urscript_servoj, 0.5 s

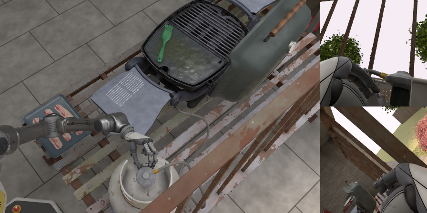R joints 52 50 -4 129 -108 58 -70, 482 -46 675, 0 100 -7, 100 0 0, 104, tips 9 -10 133, 25 112 135, 7 113 135, -11 113 131. L joints 13 36 9 116 91 -39 7, 641 263 411, 34 -89 -32, -75 -5 -66, 49, tips 13 -15 134, 26 -80 135, 6 -81 136, -11 -44 71. Torso joints 670. Camera 659 -199 1747, 1 48 -88, 100 7 6
servoj([0.9023, 0.8797, -0.0696, 2.2502, -1.8905, 1.0159, -1.2300]) # right
rq_move(0) # right
set_thumb([0.009, -0.010, 0.133]) # right
set_index([0.025, 0.112, 0.135]) # right
set_middle([0.007, 0.113, 0.135]) # right
set_ring([-0.011, 0.113, 0.131]) # right
servoj([0.2302, 0.6240, 0.1523, 2.0273, 1.5897, -0.6873, 0.1231]) # left
rq_move(134) # left
set_thumb([0.013, -0.015, 0.134]) # left
set_index([0.026, -0.080, 0.135]) # left
set_middle([0.006, -0.081, 0.136]) # left
set_ring([-0.011, -0.044, 0.071]) # left
set_torso([0.670])

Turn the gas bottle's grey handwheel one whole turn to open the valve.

servoj([0.9029, 0.8793, -0.0705, 2.2469, -1.8895, 1.0152, -1.2322]) # right
servoj([0.3519, 0.8119, 0.0305, 2.0290, 1.3694, -0.9435, 0.9170]) # left
rq_move(184) # left
set_thumb([0.018, -0.065, 0.117]) # left
set_index([0.023, -0.056, 0.129]) # left
set_middle([0.006, -0.056, 0.126]) # left
set_ring([-0.011, -0.044, 0.065]) # left
